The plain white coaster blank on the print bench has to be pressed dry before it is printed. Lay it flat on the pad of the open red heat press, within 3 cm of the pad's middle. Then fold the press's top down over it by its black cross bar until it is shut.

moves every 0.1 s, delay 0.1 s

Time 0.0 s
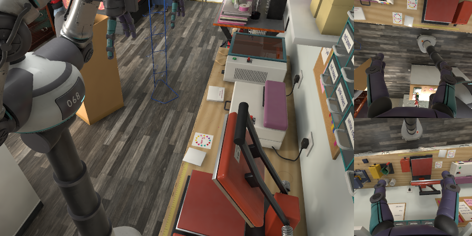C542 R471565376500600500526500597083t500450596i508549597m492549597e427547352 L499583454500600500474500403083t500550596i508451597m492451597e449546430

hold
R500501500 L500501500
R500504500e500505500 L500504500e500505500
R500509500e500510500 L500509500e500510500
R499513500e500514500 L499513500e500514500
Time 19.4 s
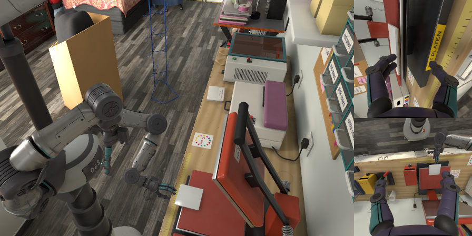C542 R461632359500600500526500596083t500450596i508549597m492549597e419612331 L493735394586545478456589512051t500532596i508469597m492469596e477686444

L506503499503502511500
L518501495
L529500492
L535499491
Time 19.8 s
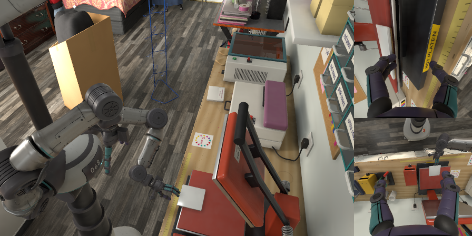C542 R461632359500600500526500596083t500450596i508549597m492549597e419613331 L497736393579557478445582516052t500532596i508469597m492469596e478682447

L537499490
L536499490
L529500492
L521500494
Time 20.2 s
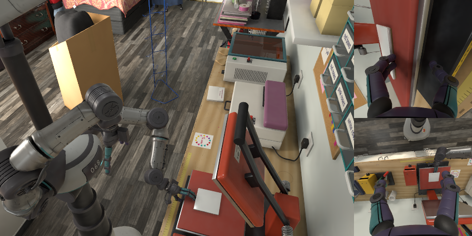C542 R461632359500600500526500596083t500450596i508549597m492549597e419613331 L513736389579557478445582515052t500532596i508469597m492469596e479679444

L511500497
hold
hold
hold
L478497507t500503500i500497500m500497500e498503510
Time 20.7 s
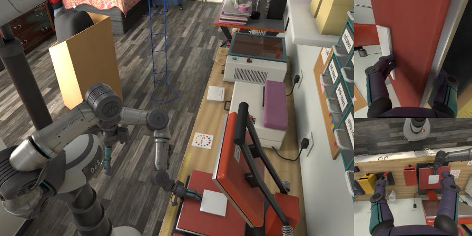C542 R461632359500600500526500596083t500450596i508549597m492549597e419613331 L517736388579557478445582516052t500532596i508469597m492469596e480678442

L459492512e497503517
L465474509499500499500t500502500i500498500
L483457504499500498500
L498448501499501496500
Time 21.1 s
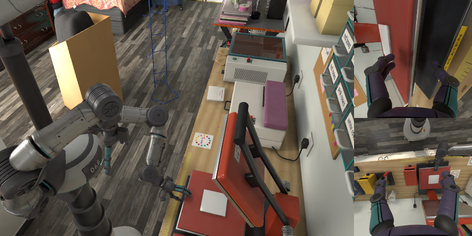C542 R461632359500600500526500596083t500450596i508549597m492549597e419612331 L505731391579557478445582515057t500534596i508466597m492467596e479677447

L506446499498501494500
L510446498498501493500e498473510
L511446497498501493500
L511446497498502493500
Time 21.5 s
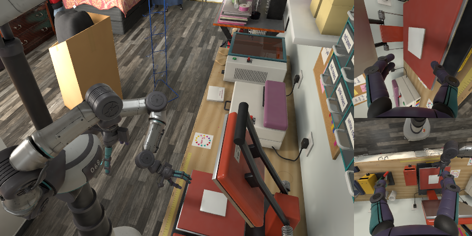C542 R461632359500600500526500596083t500450596i508549597m492549597e419612331 L507708391583550476452587514057t500534596i508466597m492466596e479665452

L511445498498502493500
L510445499497502493500e492476509
L509446499497502493500e492480509
L507446499498501493500e491478507
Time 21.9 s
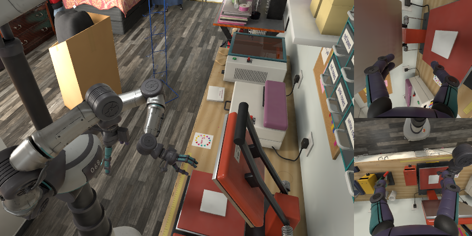C542 R461632359500600500526500596083t500450596i508549597m492549597e419612331 L511684390587540472462592512057t500534596i508466597m492466596e477653456

L506445499498501493500e490477505
L507445499498502493500e490480505
L509445499498502493500e491482503
L512446498497502493500e492484500
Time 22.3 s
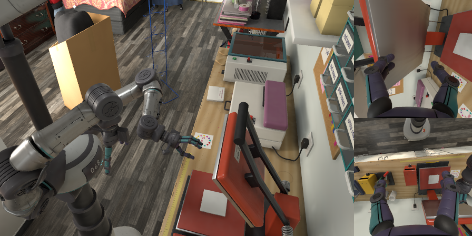C542 R461632359500600500526500597083t500450596i508549597m492549597e419613331 L515661389590530468471595510057t500534596i508466597m492466596e472644458

L515448497497501493500e494485496
L521451495498501493500e497487491
L526454493498502493500e500490486
L528460492498502493500
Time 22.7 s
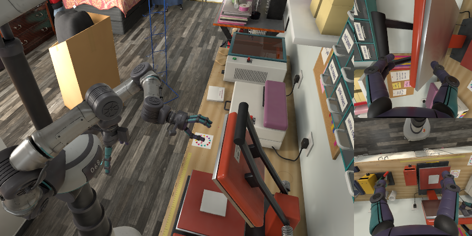C542 R461632359500600500526500597083t500450596i508549597m492549597e419612331 L521638388592520466482598507057t500534596i508466597m492466596e470637456

L530467492498502493500t500497500i500502500m500503500
L533483489m500502500
L536497486t500492500i500505501m500506501
L532503487t500498500i500503500m500503500
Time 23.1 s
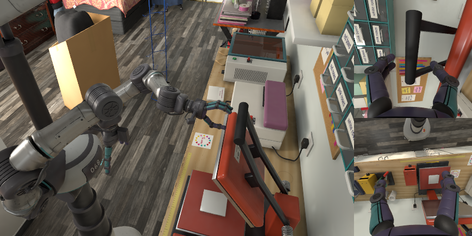C542 R461632359500600500526500596083t500450596i508549597m492549597e419612331 L535625384592511463490599504054t500532596i508468597m492468596e471635448

L525503490t500496500i500505500m500506500
L516502494t500495500i500507500m500508500
L509501497t500492500i500510500m500510500
L504500499t500491500i500512500m500511500
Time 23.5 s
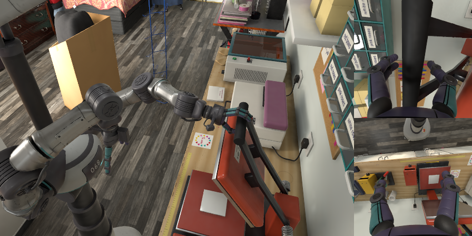C542 R461632359500600500526500596083t500450596i508549597m492549597e419612331 L546626379592511463490599504043t500527596i508473597m492474597e474637437

Lt500490500i500512500m500512500
Lt500490500i500511500m500511500
Lt500494500i500506500m500505500
Lt500494500i500505500m500504500
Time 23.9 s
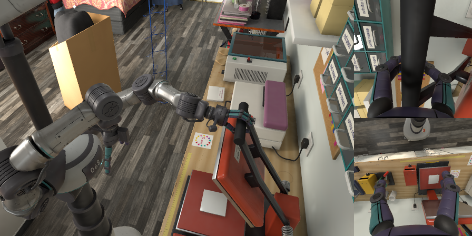C542 R461632359500600500526500596083t500450596i508549597m492549597e419612331 L547626379592511463490599504019t500516596i508486597m492486597e474637436

L498501501t500495498i500504499m500504499
L490507503501500502500t500498500i500502500m500501500
L479514505502500505500t500499500m500501500
L468524508503500508500i500503499e498501527
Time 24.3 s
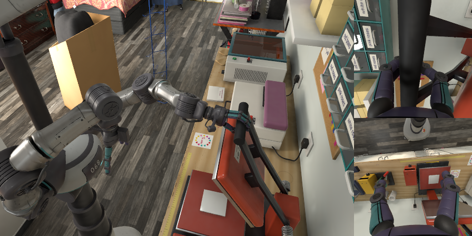C542 R461632359500600500526500596083t500450596i508549597m492549597e419612331 L545627379592512463489599505010t500510595i508488598m492489597e474637438

L460532511504500511500i500506498e497503531
L458538511505500512500i500509497m500507498e496504528
L460541510505500512500i500510497
L463543510505500512500i500511497m500508498
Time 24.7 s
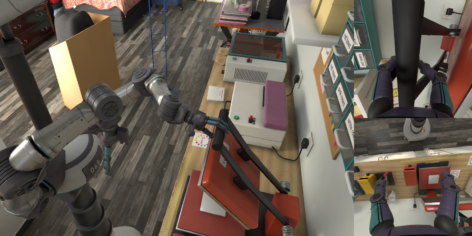C542 R461632359500600500526500596083t500450596i508549597m492549597e419612331 L530639383589527464475596510014t500510596i508485598m492486598e472638450

L465545510505500512500i500511497m500508498
L467547509505500512500i500510497m500507498
L469549508505499512500i500509497m500506498
L472551508505499512500i500508498m500505499e505514506
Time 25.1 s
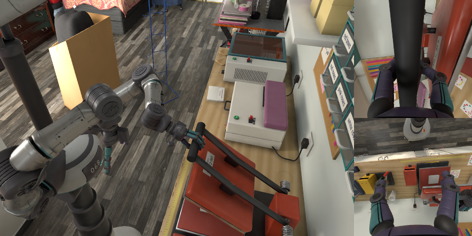C542 R461632359500600500526500596083t500450596i508549597m492549597e419613331 L516658388583544466460590517009t500510596i508490597m492491596e471640457

L474552507505500512500i500508498
L477553506505500512500
L479554506505500512500m500502499
L482555505504500512500m500501500
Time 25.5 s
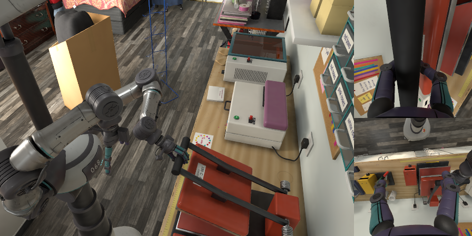C542 R461632359500600500526500596083t500450596i508549597m492549597e419612331 L505679390575559470445581522006t500510596i508492596m492493596e473646458

L485555504504500511500e509525495
L488549503504500510500i500505499m500501500e508524493
L491542503504500509500m500501500e506519493
L494531502503501506500i500504499m500499500e504515495
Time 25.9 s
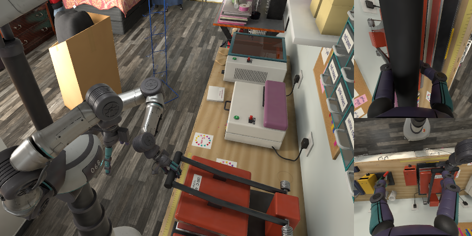C542 R461632359500600500526500596083t500450596i508549597m492549597e419613331 L499702392564572474433569526006t500510596i508493596m492493596e477654456

L497522501t500501500i500502499m500498500
L499509500500500501500t500505500i500496500m500493500
L499500500t500508500i500489501m500490501
Lt500510500i500484501m500488501
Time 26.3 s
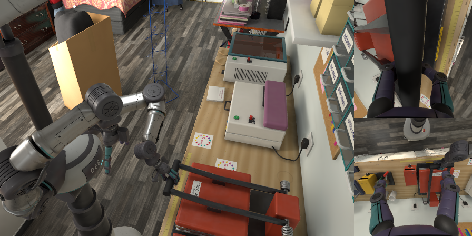C542 R461632359500600500526500597083t500450596i508549597m492549597e419613331 L498711393560576476429564529008t500511596i508493596m492491596e478659455

Lt500511500i500484501m500487500
Lt500509500m500490500
hold
Li500497500
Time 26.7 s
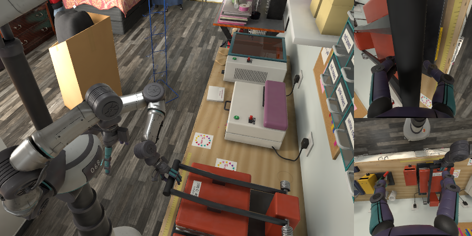C542 R461632359500600500526500596083t500450596i508549597m492549597e419613331 L497711393560577476429564528035t500523596i508477597m492477597e478659455

L499498500501500501500
L493486503502500505500t500504500i500496500m500496500
L486474506503500509500t500507500i500493500m500493500
L482468507504500511500t500510500i500490500m500490500
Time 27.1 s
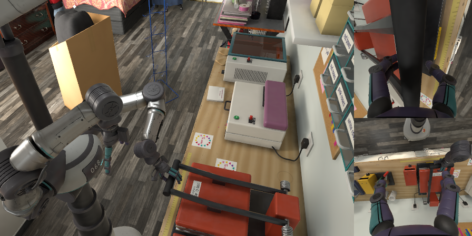C542 R461632359500600500526500596083t500450596i508549597m492549597e419613331 L496708393557579477427562529041t500527596i508474597m492474597e477657455

L482468507505500511500t500509500i500491500m500491500
L484471506505500512500e493483505
L486475505505500511500
L491485503503500507500
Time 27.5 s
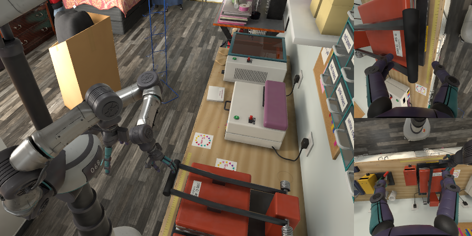C542 R461632359500600500526500597083t500450596i508549597m492549597e419612331 L489695396543588483418547533061t500537596i508464597m492464597e474647458

hold
L500499500
hold
hold
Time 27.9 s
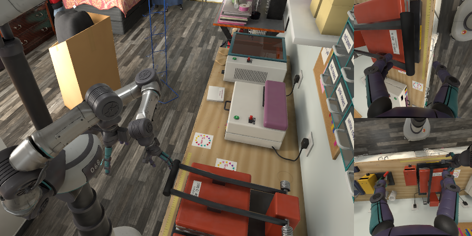C542 R461632359500600500526500596083t500450596i508549597m492549597e419612331 L486691397538591485415541534063t500538596i508463597m492463597e473645458

hold
hold
hold
hold
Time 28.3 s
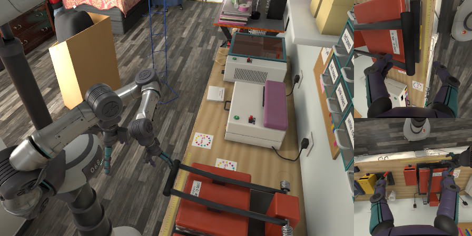C542 R461632359500600500526500596083t500450596i508549597m492549597e419612331 L486691397538591485415541534063t500538596i508463597m492463597e473645458

hold
hold
hold
hold
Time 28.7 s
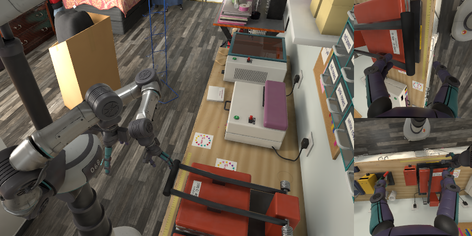C542 R461632359500600500526500596083t500450596i508549597m492549597e419612331 L486691397538591485415541534063t500538596i508463597m492463597e473645458

done
